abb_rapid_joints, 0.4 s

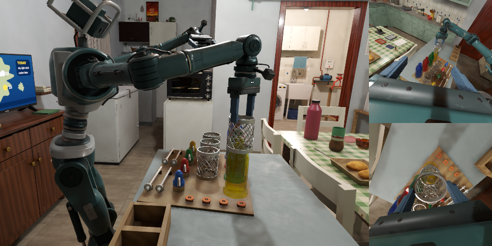R joints 99 67 -84 68 -92 105 65, 475 -527 264, 0 0 -100, -90 -43 1, 77. L joints 104 13 -70 37 -40 81 -58, 596 -9 500, -4 -93 -37, -100 4 0, 110. Torso joints 478. Base. Camera 37 -1167 421, 35 91 -23, 93 -36 2
T_ROB_R: MoveAbsJ [99.3,67.4,-84.1,67.8,-92.5,105.0,64.9], vmax, fine, tool0;
T_ROB_R: g_MoveTo 76.7;
T_ROB_L: MoveAbsJ [104.2,12.8,-70.2,36.9,-39.5,80.6,-58.3], vmax, fine, tool0;
T_ROB_L: g_MoveTo 110.0;
Set_torso [477.7];
Set_base [0.0,0.0,0.0];

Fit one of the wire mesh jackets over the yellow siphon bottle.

T_ROB_R: MoveAbsJ [90.6,70.0,-85.4,71.5,-91.7,95.1,66.1], vmax, fine, tool0;
T_ROB_R: g_MoveTo 68.9;
T_ROB_L: MoveAbsJ [104.2,12.8,-70.2,37.0,-39.5,80.6,-58.2], vmax, fine, tool0;
